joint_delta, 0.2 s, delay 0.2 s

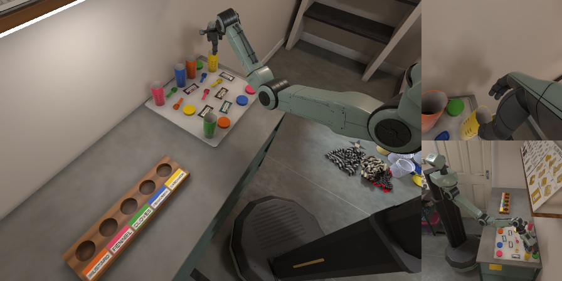R joints -15 54 63 -18 -74 21, 889 172 157, 17 -3 -99, 98 -14 17, 74, tips 20 9 149, 30 102 150, 8 103 150, -14 49 80. Torso joints 534. Base. Camera -75 526 822, 52 -20 -83, -31 -95 4

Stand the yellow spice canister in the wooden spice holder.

R503487497501518503499t500500500i501500500m500500500r500500500 B500500500
